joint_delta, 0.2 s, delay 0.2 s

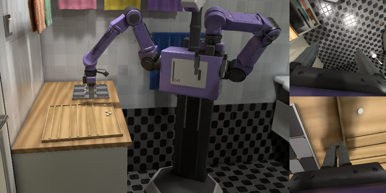R joints 158 9 -52 123 32 -46 -1, 296 -518 52, 1 1 -100, 81 59 1, 11. L joints 152 28 49 84 0 -116 77, 485 172 318, 0 0 -100, 0 100 0, 94. Torso joints 652. Base. Camera 1621 366 597, -87 -36 -33, -39 92 3

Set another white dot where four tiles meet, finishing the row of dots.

R491606343412518466341496 B500500500
